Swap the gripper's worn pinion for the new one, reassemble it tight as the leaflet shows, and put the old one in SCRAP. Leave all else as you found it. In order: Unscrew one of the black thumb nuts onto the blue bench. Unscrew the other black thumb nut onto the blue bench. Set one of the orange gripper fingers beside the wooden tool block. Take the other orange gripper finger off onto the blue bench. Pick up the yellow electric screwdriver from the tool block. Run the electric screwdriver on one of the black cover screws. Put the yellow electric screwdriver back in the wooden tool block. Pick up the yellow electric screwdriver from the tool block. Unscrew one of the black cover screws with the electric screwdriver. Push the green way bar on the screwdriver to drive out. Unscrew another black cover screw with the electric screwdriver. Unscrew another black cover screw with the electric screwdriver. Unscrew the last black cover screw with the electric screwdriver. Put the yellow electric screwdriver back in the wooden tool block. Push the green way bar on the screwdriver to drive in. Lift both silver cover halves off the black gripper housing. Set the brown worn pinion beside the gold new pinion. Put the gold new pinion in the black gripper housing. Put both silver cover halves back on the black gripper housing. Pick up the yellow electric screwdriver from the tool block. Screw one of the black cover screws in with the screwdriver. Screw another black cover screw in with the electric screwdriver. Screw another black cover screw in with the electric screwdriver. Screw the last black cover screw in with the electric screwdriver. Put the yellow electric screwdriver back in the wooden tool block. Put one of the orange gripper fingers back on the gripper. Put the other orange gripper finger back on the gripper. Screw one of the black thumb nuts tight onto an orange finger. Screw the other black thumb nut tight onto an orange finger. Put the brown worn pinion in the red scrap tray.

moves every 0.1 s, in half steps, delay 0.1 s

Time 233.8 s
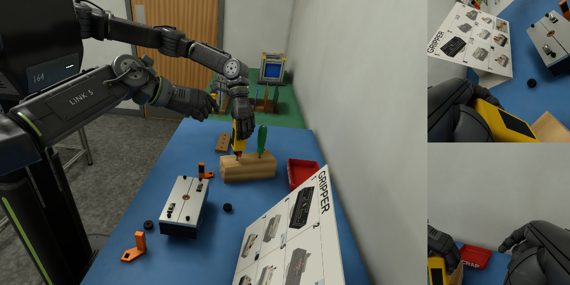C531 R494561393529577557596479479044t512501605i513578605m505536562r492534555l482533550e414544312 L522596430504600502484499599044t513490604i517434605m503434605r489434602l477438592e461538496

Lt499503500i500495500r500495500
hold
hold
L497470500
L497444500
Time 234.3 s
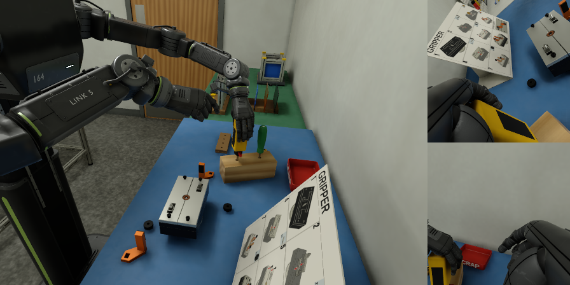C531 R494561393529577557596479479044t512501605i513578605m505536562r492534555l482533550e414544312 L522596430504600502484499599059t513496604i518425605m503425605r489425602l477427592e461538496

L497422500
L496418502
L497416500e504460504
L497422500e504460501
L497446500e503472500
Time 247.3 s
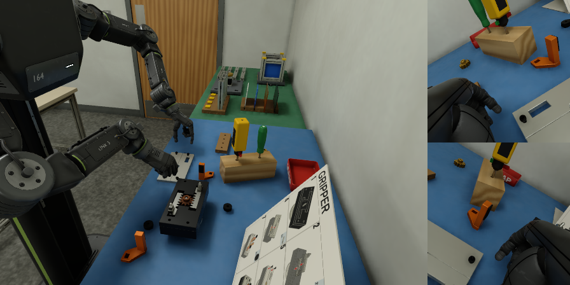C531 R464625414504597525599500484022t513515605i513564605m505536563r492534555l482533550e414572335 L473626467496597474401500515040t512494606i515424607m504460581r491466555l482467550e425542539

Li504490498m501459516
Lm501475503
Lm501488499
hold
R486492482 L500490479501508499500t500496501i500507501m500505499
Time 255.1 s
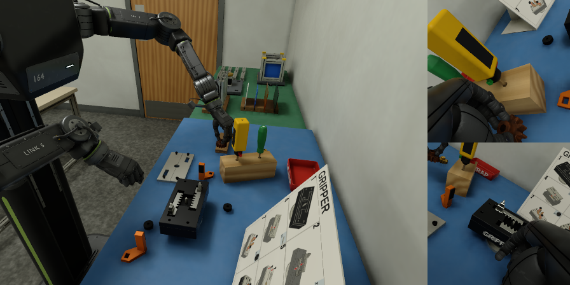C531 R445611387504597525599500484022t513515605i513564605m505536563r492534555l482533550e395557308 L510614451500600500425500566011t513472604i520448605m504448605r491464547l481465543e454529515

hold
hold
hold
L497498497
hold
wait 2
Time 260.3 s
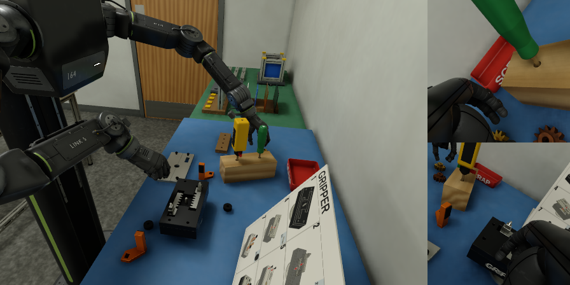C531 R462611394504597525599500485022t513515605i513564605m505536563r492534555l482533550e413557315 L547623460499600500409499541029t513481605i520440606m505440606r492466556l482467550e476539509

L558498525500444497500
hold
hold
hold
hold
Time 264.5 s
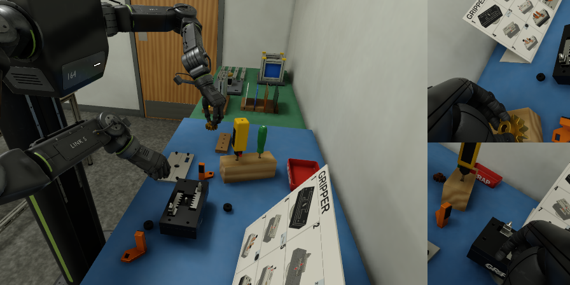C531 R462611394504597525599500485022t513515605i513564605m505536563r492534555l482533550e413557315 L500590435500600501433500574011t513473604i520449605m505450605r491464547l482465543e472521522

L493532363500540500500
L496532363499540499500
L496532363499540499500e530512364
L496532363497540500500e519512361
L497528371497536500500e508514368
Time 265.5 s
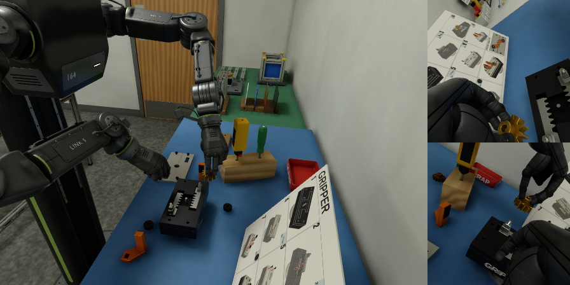C531 R462612393504597526599500485022t513515605i513564605m505536563r492534555l482533550e413557315 L499601388500600501474499597011t513473604i520449605m505450605r491464547l482465543e483525477

hold
hold
hold
L497498503
L499498504
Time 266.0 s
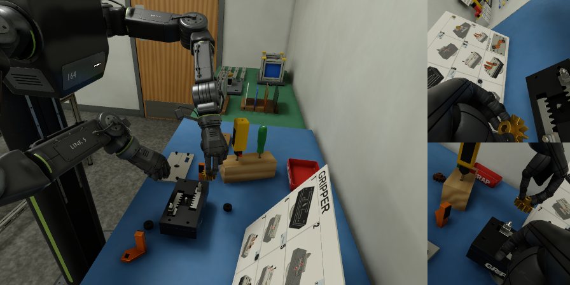C531 R462612393504597526599500485022t513515605i513564605m505536563r492534555l482533550e413557315 L499601388500600500474500597011t513473604i520449605m505450605r491464547l482465543e483526477

hold
hold
hold
B499499500
B492494500
B480485499
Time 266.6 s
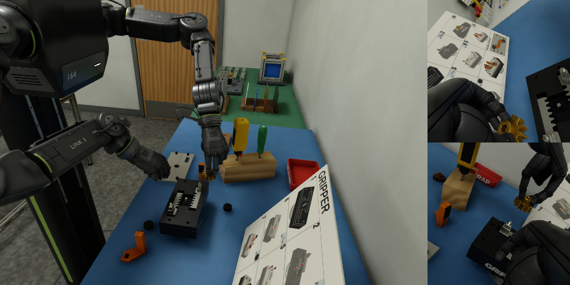C531 R462612393504597525599500485022t513515605i513564605m505536563r492534555l482533550e412557315 L500601388500600500474500597011t513473604i520449605m505450605r491464547l482465543e483526477

B470478499
B468476499
B473480499
B485489499
hold
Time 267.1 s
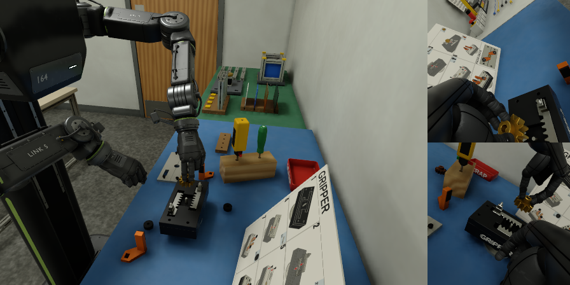C531 R445611385505597526599499484022t513515605i513564605m505536563r492534555l482533550e397557307 L483601379501600501475500597011t513473604i520449605m505450605r491464547l482465543e468525469

hold
hold
hold
hold
Lt500484494
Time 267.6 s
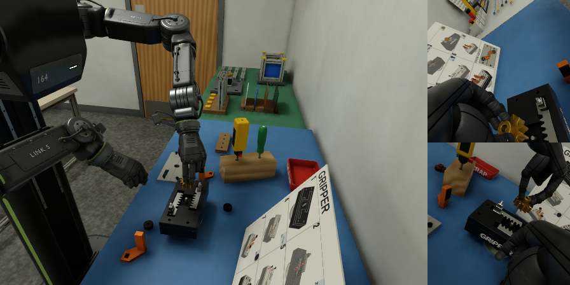C531 R447612385504597525599500484022t513515605i513564605m505536563r492534555l482533550e396557306 L484602380500600500475500597011t513473604i520449605m505450605r491464547l482465543e467526469

hold
hold
hold
hold
hold
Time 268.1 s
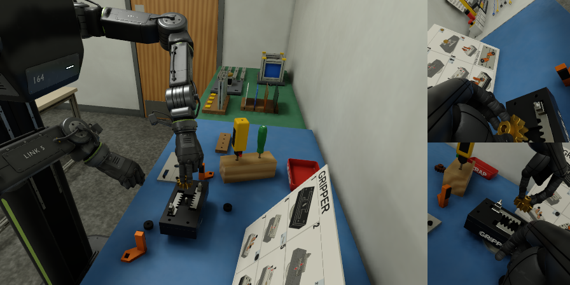C531 R446612385504597525599500484022t513515605i513564605m505536563r492534555l482533550e396557306 L484602379500600500475500597011t512473604i520449605m505449605r491464547l482465543e467526469

Lt503484495
L497504503
L500522503500496500500
L500538503497494500500
L499548504497492500500
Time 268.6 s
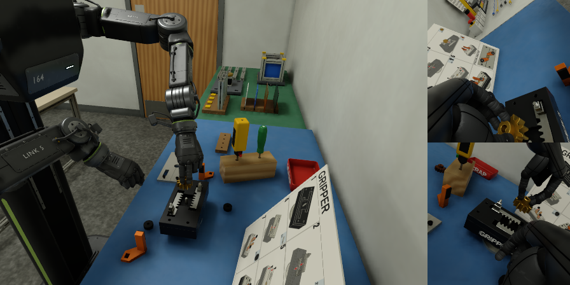C531 R446611385504597525599500484022t513515605i513564605m505536563r492534555l482533550e396557306 L483603379500600500474500597011t512473604i520449605m505449605r491464547l482465543e467527468

L497546503497494500500
L497540503
L497530503499498499500
L497524503
L497516503
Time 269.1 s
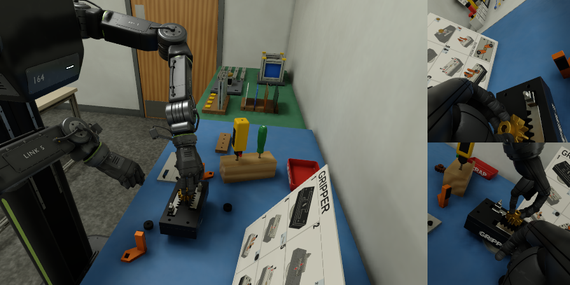C531 R446611385504597525599500484022t513515605i513564605m505536563r492534555l482533550e396557306 L484612379500600499471501596011t513473604i520449605m505449605r491464547l482465543e466534467

L497508503
L499502501
hold
hold
hold
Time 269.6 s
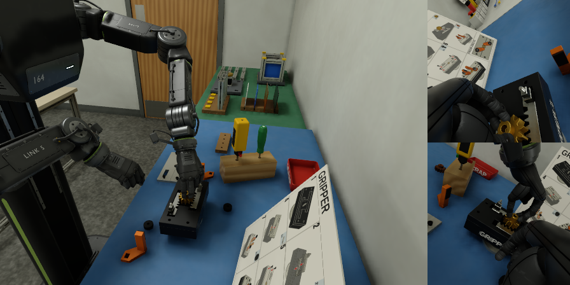C531 R446611385504597525599500484022t513515605i513564605m505536563r492534555l482533550e396557306 L484615379500600499470501595011t512473604i520449605m505449605r491464547l482465543e466536467

L497500503
L497504503
L497508503
L496510502
L496510502
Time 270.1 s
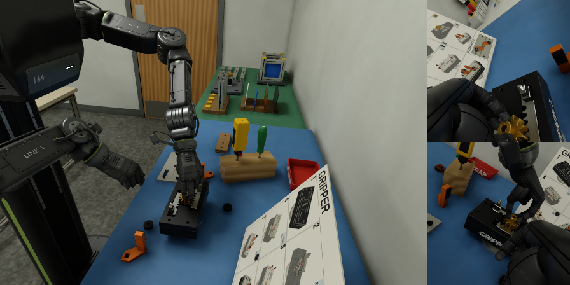C531 R446611385504597525599500484022t513515605i513564605m505536563r492534555l482533550e396557306 L484616379500600499470501595011t512473604i520449605m505449605r491464547l482465543e465536467

L496512502
L499510501
L499510501
L496510502
L496506502
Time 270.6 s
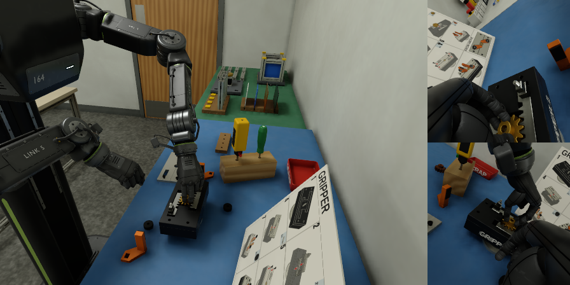C531 R446611385504597525599500484022t513515605i513564605m505536563r492534555l482533550e396557306 L484619379500600499470501595011t512473604i520449605m505449605r491464547l482465543e465538466

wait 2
Lt502490497i499506498m500504499
Lt500498500i500501500m500501500
Lt500501500i500499500m500499500
L497496503t500501500i500498500m500499500e501492499
L497468503t500502500i500498500m500498500e507472501
L499434501t500502500i500497500m500497500
L499408501t501506500i500494500m500493499r500500501l500500501
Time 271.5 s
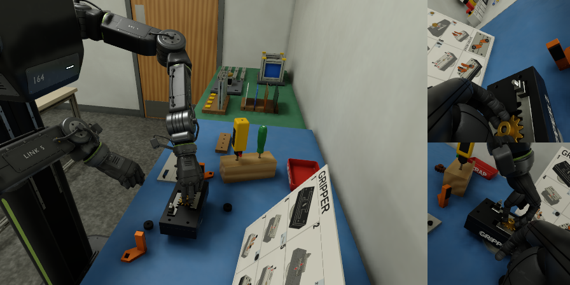C531 R446612385504597525599500484022t513515605i513564605m505536563r492534555l482533550e396557306 L484618379500600499470501595016t512475604i520447605m505447606r491464547l482465543e465537466

L497406503r500501503l500501503
L497432503i500496500m500496500r501503504l501502503
Lt500501500r500501505l501501504
Ll500500503
Lr500500503
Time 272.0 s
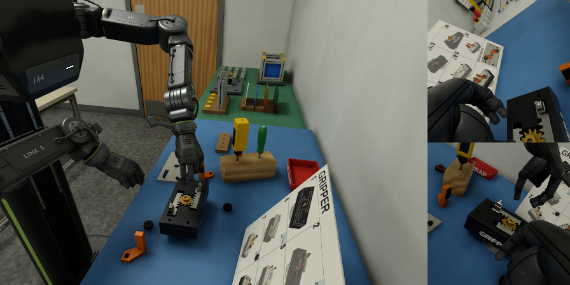C531 R446611385504597525599500484022t513515605i513564605m505536563r492534555l482533550e396557306 L484602379500600499470501595028t513481604i520441605m505440605r492466551l482467546e467527469

L497498503r500500502l500500501
Ll500500501
Lt500503500i499495501m500503498
Lt500512502i497485502m499514489
Lt500522500i496477500m499522474r500500501
Lt500525498i495477497m500519467l501500501
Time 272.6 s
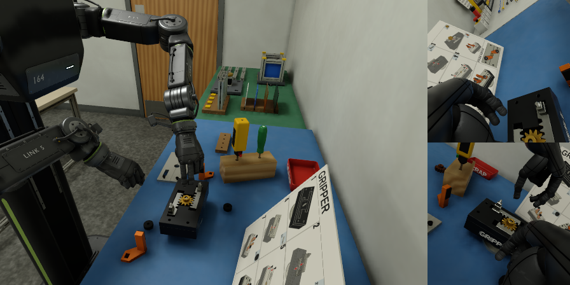C531 R446611385504597525599500484022t513515605i513564605m505536563r492534555l482533550e396557306 L484602379500600499470501595032t512485605i519434607m505446602r492466554l481467549e467527470

Lt500518497i495485497m501508474
Lm501501484
Lm500500492
Lm500500496l500501500
R503502508 L498500509500496500500t500493501i499503501
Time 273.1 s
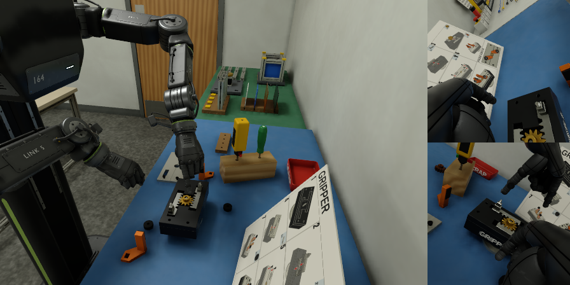C531 R446611385504597525599500484022t513515605i513564605m505536563r492534555l482533550e396557306 L484602379500600499470501595060t512510603i513411604m505463564r492466555l482467550e467527470

R524520540 L493510544497482503500t500487501i499508501
R544540577 L488518589495468506500t501484501i500512501
R562554605e576568595 L485528623491458508500t500487500i500512500
R568558616500502500500e577564606 L484532636491454508500t500487500i500512500
R569560615e570556613 L482532631491454508500t500493500i500513500
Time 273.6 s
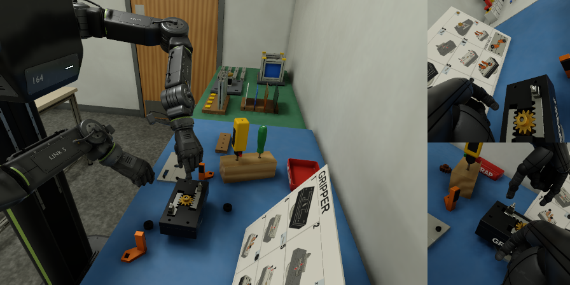C531 R452617395504597526599500484022t513515605i513564605m505536563r492534555l482533550e404565316 L482605391498600496456503590038t513494604i513424605m505463563r492466555l482468550e466531483

R563556607e558546610 L482534623492454509500t500495500i500503500
R543538573e537530579 L480534619492456509500t501491499i501506500m500500498r500500499l500499499
Re519514541 L480538619493456507500t500498500i500503500m500500499r500500501l500499500
L482538620493456507500t500497500i500508500r500500499
L483540621493456507500t500503500i500501500m500500501r500500501l500500501
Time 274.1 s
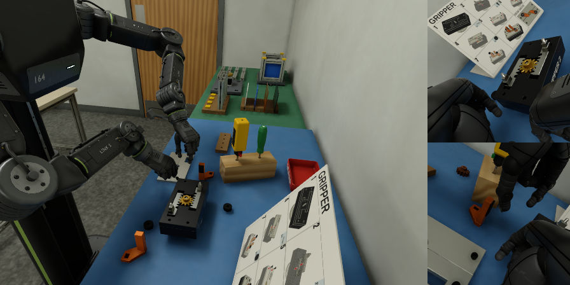C531 R464628414504597525599500484022t513515605i513564605m505536563r492534555l482533550e415574335 L478613421495599487425505566021t513483604i513436605m505463561r492466555l482467550e451543514

L483540621493458507500t500502500e424512585
L482540623493458507500i500498500e425502578
L482540623493458507500
L482538623493456507500
L482538623493456507500
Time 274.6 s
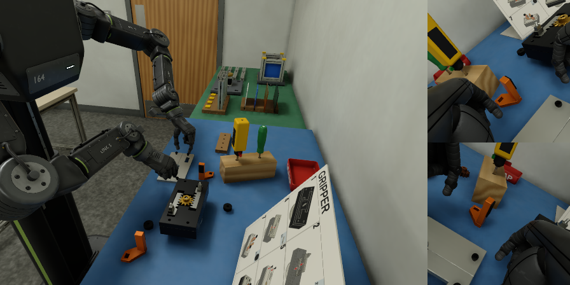C531 R464628414504597526599500484022t513515605i513564605m505536563r492534555l482533550e415574335 L475622448494598479408503538022t513485604i513437605m505463562r492466556l482467550e434545532

L483536616493458507500
L488526580496472504500
L494512540
R499500499
hold
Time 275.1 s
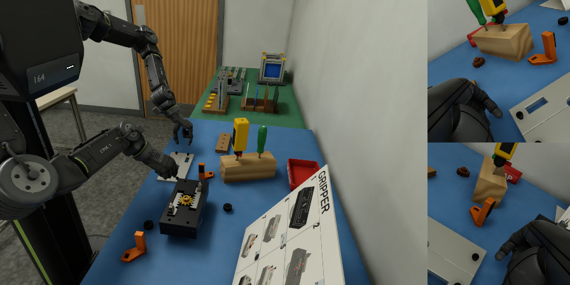C531 R464628415504597526599500484022t513515605i513564605m505536563r492534555l482533550e415574335 L473628467496597474401500516023t513485604i513437605m505463562r492466556l482467550e425543538

L497498497500500500500
hold
hold
hold
hold
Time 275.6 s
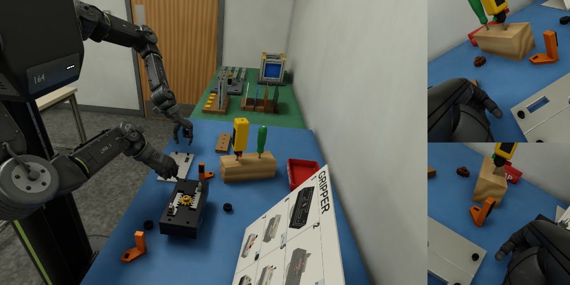C531 R464628415504597526599500484022t513515605i513564605m505536563r492534555l482533550e415574335 L473628467496597474401500516023t513485604i513437605m505463562r492466556l482467550e425543538

L498500496
hold
hold
L497498497
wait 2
R499518499 L499518499
R499538499 L500536500
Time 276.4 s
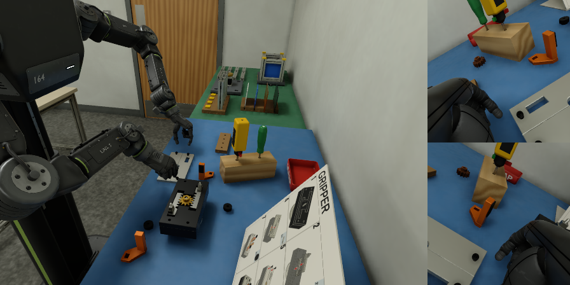C531 R464628415504597526599500484022t513515605i513564605m505536563r492534555l482533550e415574335 L473628467496597474401500516023t513485604i513437605m505463562r492466556l482467550e425543538

R499552501 L501550501
R499550501 L500548500e512526481
R499536507 L498536493
R501518511 L495518488
R501506514 L496504483
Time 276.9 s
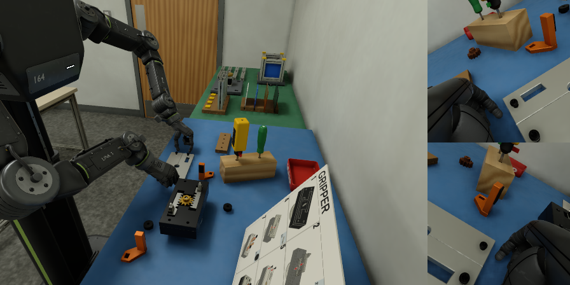C531 R465637415504597526599500484022t513515605i513564605m505536563r492534555l482533550e413577338 L473637467496597474401500516023t513485604i513437605m505463562r492466556l482467550e426548535

R500500516 L495500482
R500500516 L495498482
R500500516 L496498483
R501500514 L496500486500500500500
L496500486
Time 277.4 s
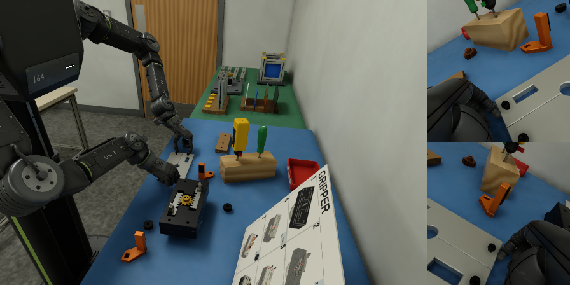C531 R465638418504597525599500483023t510515604i511564605m505536563r492534555l482533550e414578341 L472638464496597475401500516023t510485604i511436605m505463562r492466556l482467550e428550533

Rt505500500i502498500 Lt503500501
Lt504500501
Rt506501500 Li502502500
Rt507501501i503497501 L495500488t505500500i503503500
R496498510t508501501
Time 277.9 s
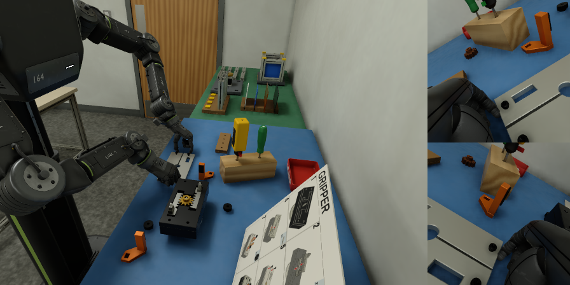C531 R465638418504597525598500482024t509514604i511565605m505536563r492534555l482533550e414578342 L473638464496597476401500515024t510485604i511435605m505463562r492466556l482467550e428550533

R496496510 L495496488t506500500i503504500
R498492511t509501500i504496500e509496502 L495490488
R498484511t509501500e511494499 L495482488t507499501
R498474511 L495476488i504504500
R496470510t510501500i504496500 L494472486t508499500
R498470509 L494472486t509499500
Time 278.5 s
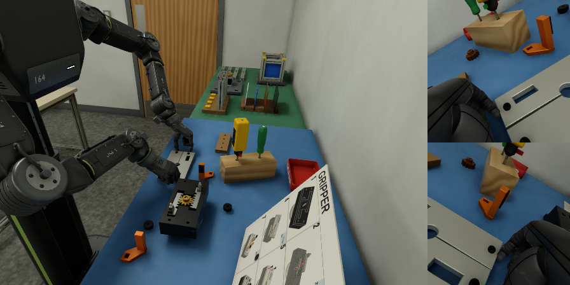C531 R465636418504597524598500483023t511515604i512564605m505536563r492534555l482533550e415578341 L473635464496597476401500515023t510485605i511436605m505463562r492466556l482467550e427549534

R498478509 L494480486i504504500
Rt510501500i504496500 L495488485t510499500
Lt510499500
R498494511t510501500 Li504504500
Lt511499500
R498488509t511501500 L495488482
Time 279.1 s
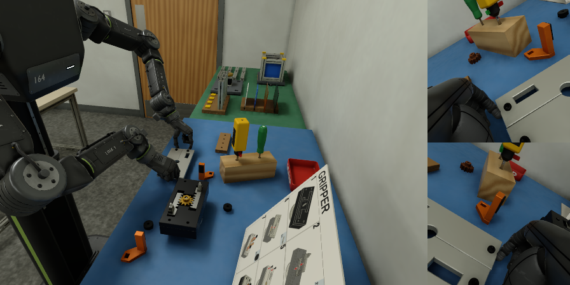C531 R465633418504597524598500483022t511515604i512564605m505536563r492534555l482533550e416577340 L473633464496597476401500515022t510485604i512437605m505463562r492466556l482467550e427547535

R501458496 L498460469t511499500i504503501
R505428483i504496500e514470469 L502428456t512499500
R505406473e517460459 L505406446i504503500
R508402470t511501500e517456459 L505402440t512499500i504503500
R509406465t512501500e513458458 L505406437t512499500
